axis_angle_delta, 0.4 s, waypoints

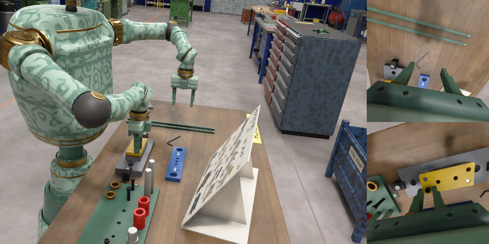R 324 -31 76, 0 0 -100, -24 97 0, 22. L 382 269 164, 1 -1 -100, 97 25 0, 66. Base. Camera 786 -957 663, -28 87 -42, 94 34 9

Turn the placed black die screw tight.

right position: 0.0 0.0 0.0; rotation: 0.00 0.00 1.00 51.2
left position: 0.0 0.0 0.0
base: 0.0 0.0 0.0
